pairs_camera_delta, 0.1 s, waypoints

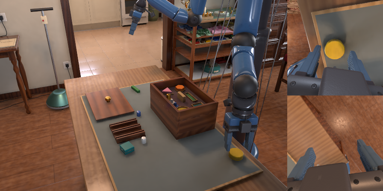R -67 -402 1542, -32 81 50, 9 -50 86, 94. L 330 178 883, 3 93 37, -100 4 -3, 62. Base. Camera 1436, -2 -87 -50

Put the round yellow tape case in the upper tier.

R: position x=+0 y=+0 z=+0 rotation rx=-0.1 ry=+0.1 rz=-0.2 | L: position x=+0 y=+19 z=+11 rotation rx=-0.5 ry=-0.1 rz=+0.1 | base forward=+0 left=+0 turn_left=+0.0
